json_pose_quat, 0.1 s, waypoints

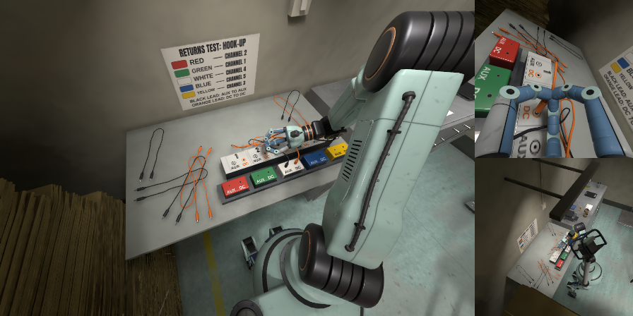R 374 -35 991, 25 90 -36, 97 -26 3, 0, tips 0 -10 133, 5 0 133, -5 2 133. Base. Camera 39 188 1503, 51 -17 -85, -31 -95 0
{"arm": {"position": [0.374, -0.035, 0.991], "rotation": [0.335, -0.651, -0.508, -0.454], "gripper": 0.000, "thumb": [0.000, -0.010, 0.133], "index": [0.005, 0.000, 0.133], "middle": [-0.005, 0.002, 0.133]}, "base": [0.000, 0.000, 0.000]}

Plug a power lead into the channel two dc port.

{"arm": {"position": [0.381, -0.031, 0.973], "rotation": [0.335, -0.654, -0.507, -0.451], "gripper": 0.001, "thumb": [0.000, 0.000, 0.126], "index": [-0.011, -0.006, 0.121], "middle": [0.011, -0.006, 0.121]}}
